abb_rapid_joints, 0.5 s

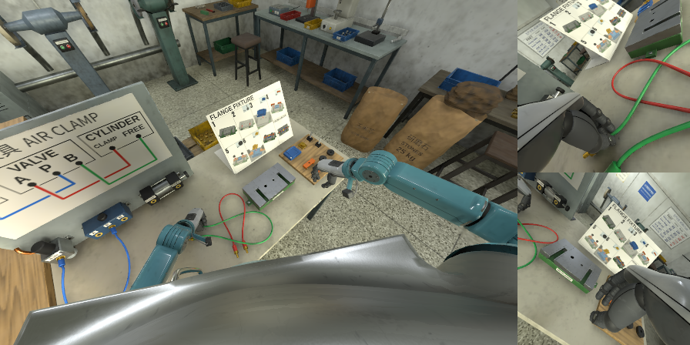R joints 1 60 -25 115 44 -47 13, 381 -301 162, 0 0 -100, 91 42 0, 20, tips 15 29 124, 24 64 126, 6 64 125. L joints -10 13 -21 98 -5 -49 22, 349 173 15, -2 0 -100, -99 10 2, 3, tips 15 -36 125, 25 -52 126, 6 -54 126. Torso joints 490. Base. Camera 93 -13 716, 55 -10 -83, -18 -98 0
T_ROB_R: MoveAbsJ [1.1,60.0,-25.2,115.4,44.0,-46.6,13.1], vmax, fine, tool0;
T_ROB_R: g_MoveTo 20.4;
T_ROB_R: Set_thumb [15.5,28.8,124.3];
T_ROB_R: Set_index [23.6,64.5,125.5];
T_ROB_R: Set_middle [5.9,64.0,125.1];
T_ROB_L: MoveAbsJ [-9.8,13.4,-21.3,98.3,-4.9,-49.0,22.4], vmax, fine, tool0;
T_ROB_L: g_MoveTo 2.5;
T_ROB_L: Set_thumb [15.0,-35.6,125.1];
T_ROB_L: Set_index [24.8,-52.2,126.1];
T_ROB_L: Set_middle [6.5,-53.9,125.9];
Set_torso [490.4];
Set_base [0.0,0.0,0.0];

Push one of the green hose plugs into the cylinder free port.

T_ROB_R: Set_thumb [15.1,28.7,124.3];
T_ROB_R: Set_index [23.8,65.2,125.6];
T_ROB_R: Set_middle [6.0,63.9,125.2];
T_ROB_L: MoveAbsJ [-9.8,13.4,-21.4,98.0,-4.8,-49.0,22.4], vmax, fine, tool0;
T_ROB_L: g_MoveTo 0.0;
T_ROB_L: Set_thumb [15.9,-50.6,121.6];
T_ROB_L: Set_index [22.8,-43.8,123.8];
T_ROB_L: Set_middle [5.9,-45.6,123.1];
